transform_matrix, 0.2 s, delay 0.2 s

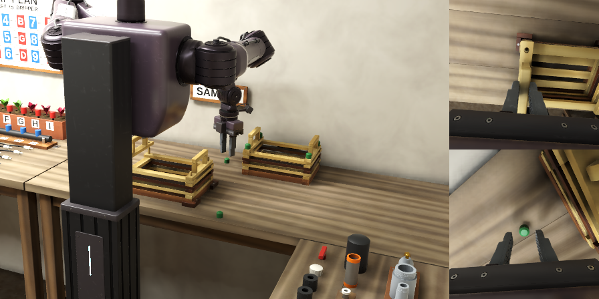R 589 -78 844, 0 0 -100, -49 -87 0, 37. L 297 110 965, 0 1 -100, 1 -100 -1, 15. Base. Camera -1244 -744 1535, 89 33 -33, 36 -93 4
right matrix: 0.874 -0.486 0.000 0.589 -0.486 -0.874 -0.004 -0.078 0.002 0.003 -1.000 0.844; gripper: 0.037
left matrix: 1.000 0.014 -0.002 0.297 0.014 -1.000 0.005 0.110 -0.002 -0.005 -1.000 0.965; gripper: 0.015
base: 0.000 0.000 0.000

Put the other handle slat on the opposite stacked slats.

right matrix: 0.874 -0.486 0.000 0.589 -0.486 -0.874 0.000 -0.078 0.000 0.000 -1.000 0.830
left matrix: 1.000 0.018 0.001 0.297 0.018 -1.000 0.000 0.110 0.001 0.000 -1.000 0.946; gripper: 0.000
